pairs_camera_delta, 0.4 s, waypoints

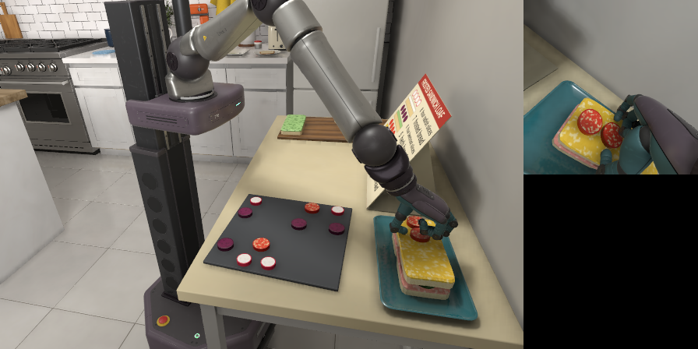R 327 130 717, 4 88 47, 97 7 -21, 31, tips 16 15 107, 16 78 107, 6 43 74, -10 40 66, -22 40 59. Base. Camera 522, -4 -88 -47

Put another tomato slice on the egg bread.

position x=-13 y=-47 z=+22 rotation rx=+0.3 ry=+7.3 rz=+4.0 grip=+1 thumb thumb_x=+0 thumb_y=+0 thumb_z=+0 index index_x=-1 index_y=+0 index_z=+0 middle middle_x=+0 middle_y=+0 middle_z=+0 ring ring_x=+0 ring_y=+0 ring_z=-1 little little_x=+1 little_y=-1 little_z=+0 | base forward=+0 left=+0 turn_left=+0.0
